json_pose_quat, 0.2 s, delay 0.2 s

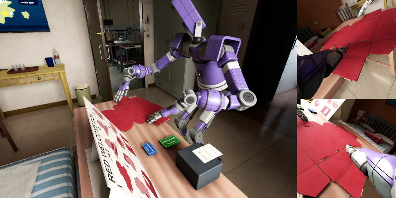R 587 -196 765, -4 18 -98, 84 54 7, 29, tips 55 104 74, 27 143 98, 5 153 102, -17 145 97. L 488 200 742, 3 -11 -99, -88 47 -8, 30, tips 55 -104 75, 27 -143 96, 5 -153 102, -18 -145 98. Base. Camera 906 816 1254, -41 -81 -43, -89 46 -2
{"right": {"position": [0.587, -0.196, 0.765], "rotation": [0.059, -0.472, -0.877, -0.069], "gripper": 0.029, "thumb": [0.055, 0.104, 0.074], "index": [0.027, 0.143, 0.098], "middle": [0.005, 0.153, 0.102], "ring": [-0.017, 0.145, 0.097]}, "left": {"position": [0.488, 0.200, 0.742], "rotation": [0.015, 0.511, -0.858, 0.053], "gripper": 0.030, "thumb": [0.055, -0.104, 0.075], "index": [0.027, -0.143, 0.096], "middle": [0.005, -0.153, 0.102], "ring": [-0.018, -0.145, 0.098]}, "base": [0.000, 0.000, 0.000]}

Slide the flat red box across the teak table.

{"right": {"position": [0.599, -0.202, 0.744], "rotation": [0.060, -0.444, -0.891, -0.073], "index": [0.027, 0.144, 0.097], "ring": [-0.017, 0.144, 0.097]}, "left": {"position": [0.488, 0.200, 0.741], "rotation": [0.017, 0.509, -0.859, 0.050], "gripper": 0.028, "index": [0.027, -0.144, 0.096], "middle": [0.006, -0.151, 0.105], "ring": [-0.018, -0.145, 0.097]}}
